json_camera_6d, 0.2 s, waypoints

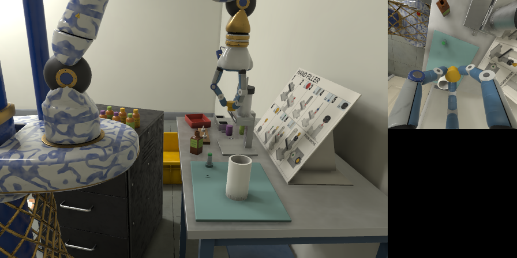R 103 -73 834, -4 94 35, 99 8 -10, 24, tips 0 -19 146, 18 10 146, -17 10 145. Base. Camera 1234, 5 -94 -35
{"arm": {"position": [0.103, -0.073, 0.834], "rotation": [0.125, -0.342, 0.931, 0.991, 0.085, -0.102], "gripper": 0.024, "thumb": [0.000, -0.019, 0.146], "index": [0.018, 0.010, 0.146], "middle": [-0.017, 0.010, 0.145]}, "base": [0.000, 0.000, 0.000]}

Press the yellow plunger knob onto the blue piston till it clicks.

{"arm": {"position": [0.125, -0.120, 0.863], "rotation": [0.125, -0.345, 0.930, 0.991, 0.089, -0.100], "gripper": 0.009, "thumb": [0.000, 0.002, 0.135], "index": [-0.008, -0.006, 0.128], "middle": [0.008, -0.004, 0.130]}, "base": [0.000, 0.000, 0.000]}
